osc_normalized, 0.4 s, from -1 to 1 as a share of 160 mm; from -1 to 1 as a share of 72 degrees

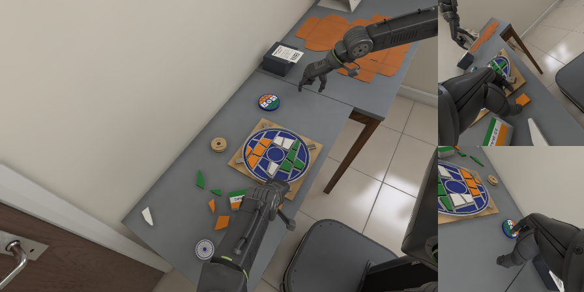R 463 -328 115, 0 0 -100, 88 48 0, 37, tips 12 5 105, 13 73 105, 5 37 62, -8 34 55, -18 33 50. L 368 67 42, 0 0 -100, -2 100 0, 19, tips 13 -17 104, 13 -61 105, 5 -37 63, -8 -34 55, -18 -33 50. Base. Camera 301 350 757, 39 -40 -83, -81 -58 -9

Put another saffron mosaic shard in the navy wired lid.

[0.000, 0.000, 0.000, 0.000, 0.000, 0.000, 0.08, 0.000, 0.000, 0.000, 0.000, 0.000, 0.000, 0.000, 0.000, 0.000, 0.000, 0.000, 0.000, 0.000, 0.000, 0.000, -0.001, 0.002, -0.149, 0.000, 0.000, 0.000, 0.61, 0.000, -0.021, 0.000, 0.000, 0.017, 0.000, 0.000, 0.000, 0.000, 0.000, 0.000, 0.000, 0.000, 0.000, 0.000, 0.000, 0.000, 0.000]
